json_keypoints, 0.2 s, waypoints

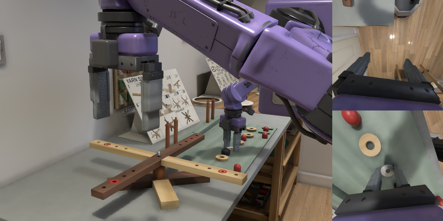R 322 -351 21, 0 0 -100, -90 43 0, 37. L 260 500 354, 0 0 -100, -98 21 0, 94. Base. Camera -23 935 490, 43 -87 -24, -90 -44 0
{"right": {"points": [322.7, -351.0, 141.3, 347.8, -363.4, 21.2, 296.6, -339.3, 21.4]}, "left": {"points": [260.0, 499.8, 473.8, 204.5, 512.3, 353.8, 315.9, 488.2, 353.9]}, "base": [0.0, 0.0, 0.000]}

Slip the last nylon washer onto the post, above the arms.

{"right": {"points": [326.3, -339.6, 165.0, 347.0, -349.6, 45.0, 304.5, -330.5, 45.1]}, "left": {"points": [260.1, 500.1, 473.7, 204.6, 512.6, 353.7, 316.0, 488.5, 353.7]}, "base": [0.0, -0.1, 0.000]}
